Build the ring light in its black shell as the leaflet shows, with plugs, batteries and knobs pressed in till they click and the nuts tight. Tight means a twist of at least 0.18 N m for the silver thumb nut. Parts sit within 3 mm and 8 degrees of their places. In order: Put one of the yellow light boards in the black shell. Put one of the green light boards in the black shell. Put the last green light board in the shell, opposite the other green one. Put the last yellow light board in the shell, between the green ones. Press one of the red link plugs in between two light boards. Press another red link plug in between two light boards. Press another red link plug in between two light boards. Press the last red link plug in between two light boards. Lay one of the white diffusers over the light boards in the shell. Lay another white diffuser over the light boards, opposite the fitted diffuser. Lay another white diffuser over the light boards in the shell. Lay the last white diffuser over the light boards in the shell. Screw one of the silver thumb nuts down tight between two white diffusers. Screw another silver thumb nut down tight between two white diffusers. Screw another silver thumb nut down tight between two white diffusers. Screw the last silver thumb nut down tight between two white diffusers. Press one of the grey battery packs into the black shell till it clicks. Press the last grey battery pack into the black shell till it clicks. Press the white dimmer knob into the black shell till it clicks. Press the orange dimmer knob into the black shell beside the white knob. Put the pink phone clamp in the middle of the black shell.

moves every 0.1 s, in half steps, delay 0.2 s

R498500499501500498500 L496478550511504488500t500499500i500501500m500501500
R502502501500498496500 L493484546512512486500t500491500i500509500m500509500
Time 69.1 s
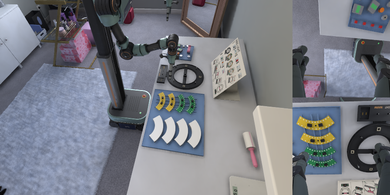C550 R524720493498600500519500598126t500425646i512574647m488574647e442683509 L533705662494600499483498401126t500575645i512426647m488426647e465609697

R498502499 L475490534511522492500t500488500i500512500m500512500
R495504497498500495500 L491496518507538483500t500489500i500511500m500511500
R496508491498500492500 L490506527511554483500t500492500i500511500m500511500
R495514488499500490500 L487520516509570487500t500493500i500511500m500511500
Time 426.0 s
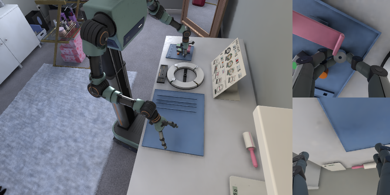C550 R513743376549583474547500588126t500425646i512574647m488574647e414683427 L566770598500600500508500400017t500517645i512484647m488483646e504661594

L499440497
L500430479
L501430453
L501456419
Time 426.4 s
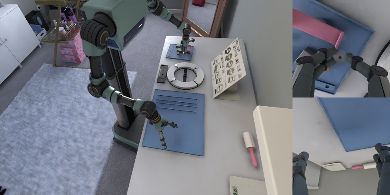C550 R513743376549583474547500588126t500425646i512574647m488574647e414683427 L566761597500600500508500400016t500517645i512484647m488483646e503651603

L503484393500496500500
L506496378500490500500
L507496377500484500500
L507498377499478502500
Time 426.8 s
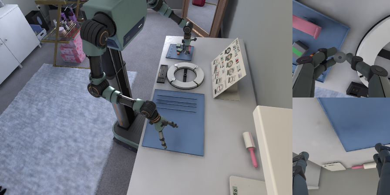C550 R513743376549583474547500588126t500425646i512574647m488574647e414683427 L567753579500600500510500400016t500517645i512484647m488483646e502656600

L506498378500476500500
L506498378500472500500
L506498378498470499500
L506498378498468499500
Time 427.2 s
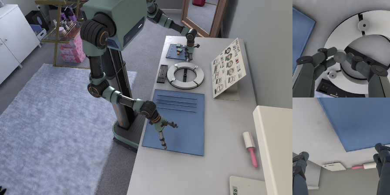C550 R513743376549583474547500588126t500425646i512574647m488574647e414683427 L569753556500600500523500403016t500517645i512484647m488483646e501668587

L506498378500466500500
L505498380500466500500
L505498380500466500500
L503498397500472500500
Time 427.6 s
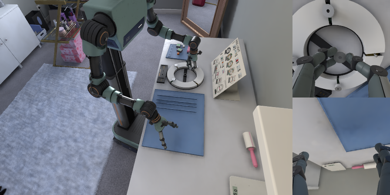C550 R513743376549583474547500588126t500425646i512574647m488574647e414683427 L571753526500600500549500413016t500517645i512484647m488483646e500682558

L503498418501478498500
L502498442501484498500
L500498462500490500500
L500498484
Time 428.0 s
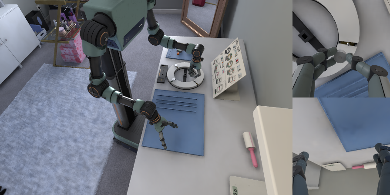C550 R513743376549583474547500588126t500425646i512574647m488574647e414683427 L572753505500600500565500424016t500517645i512484647m488483646e501684540

L499498497
hold
hold
hold
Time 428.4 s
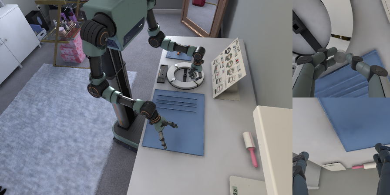C550 R513743376549583474547500588126t500425646i512574647m488574647e414683427 L572753502500600500567500426016t500517645i512484647m488483646e502684538

hold
L499500502
hold
L499498502
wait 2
L505502507
L511508513502500501500
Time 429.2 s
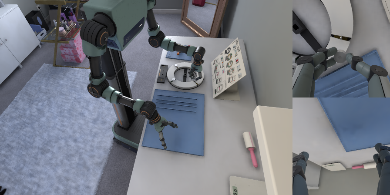C550 R513743376549583474547500588126t500425646i512574647m488574647e414683427 L572753502500600500567500426016t500517645i512484647m488483646e502684538

L517516518504500502500
L519522519504500502500
L516528513
L508530507502500501500
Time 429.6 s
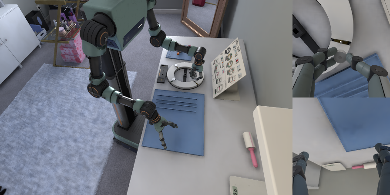C550 R513743376549583474547500588126t500425646i512574647m488574647e414683427 L575756505499600502567502426016t500517645i512484647m488483646e506683538

L501522503
L497514501
hold
hold
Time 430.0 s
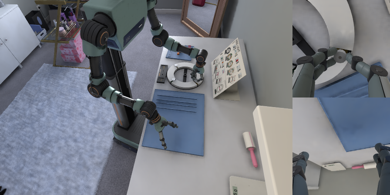C550 R513743376549583474547500588126t500425646i512574647m488574647e414683427 L577762506498600503567504426016t500517645i512484647m488483646e508682537

hold
L499500502
L499504502
L500506500
L500508500
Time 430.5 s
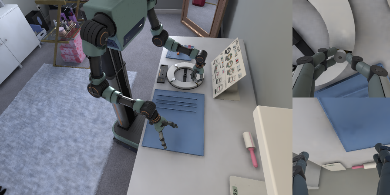C550 R513743376549583474547500588126t500425646i512574647m488574647e414683427 L577763506498600503567504426016t500517645i512484647m488483646e508682537

L497508501501500498500
L497508501
L497506501
L497498501
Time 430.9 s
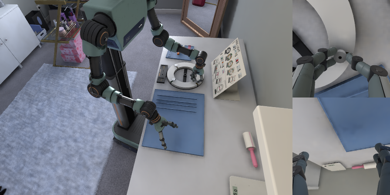C550 R513743376549583474547500588126t500425646i512574647m488574647e414683427 L577765506499600503567504426016t500517645i512484647m488483646e509682537

hold
hold
hold
hold
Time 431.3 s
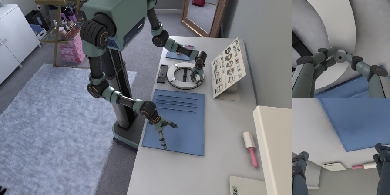C550 R513743376549583474547500588126t500425646i512574647m488574647e414683427 L577765506499600504567504426016t500517645i512484647m488483646e509682537

hold
L500498500500522500500
L498498499500548500500
L498498499500578500500
L497498501500600500500t500489496i500510496m500510496
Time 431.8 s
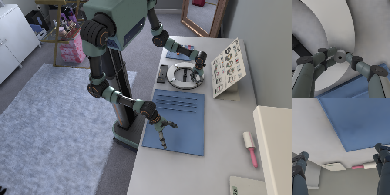C550 R513743376549583474547500588126t500425646i512574647m488574647e414683427 L577765506499600504554504416016t500517645i512484647m488483646e508682536

L496500500500610500500
L496500500500614500500
L497498501500614500500
L497498501499612502500
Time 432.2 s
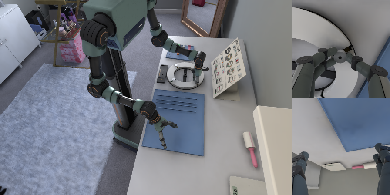C550 R513743376549583474547500588126t500425646i512574647m488574647e414683427 L576765506502600503477504403016t500517645i512484647m488483646e506683537

L497498501499612502500
L497500501498614499500
L497500501498612499500
L496498503500614500500
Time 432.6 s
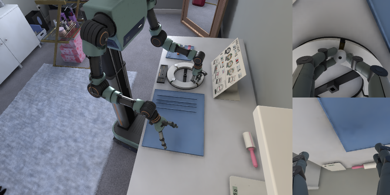C550 R513743376549583474547500588126t500425646i512574647m488574647e414683427 L576765506503600501413503451016t500517645i512485647m488483646e505683539

L499498502500612500500
L499500502500612500500
L499498502500614500500
L499498502500614500500
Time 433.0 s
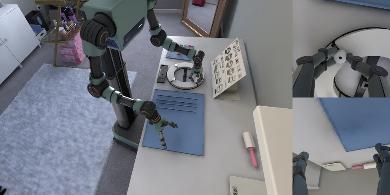C550 R513743376549583474547500588126t500425646i512574647m488574647e414683427 L576765506503600498403503523016t500517645i512485646m488483646e505683540

L499500502499614502500
L499500502499614502500
L499498502498614499500
L500500500498612499500
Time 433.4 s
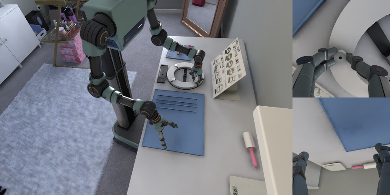C550 R513743376549583474547500588126t500425646i512574647m488574647e414683427 L576765507500600497452503588016t500517645i512485646m488483646e506683541

L500500500500610500500
L500498500500614500500
L500500500500614500500
L501500498500614500500
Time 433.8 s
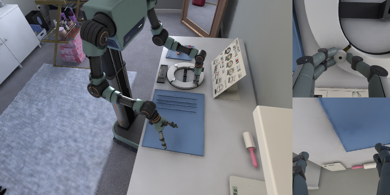C550 R513743376549583474547500588126t500425646i512574647m488574647e414683427 L576765507497600497543504590016t500517645i512485646m488483646e509682540

L501500498500614500500
L501500498500612500500
L499500497500614500500
L498500499500606500500
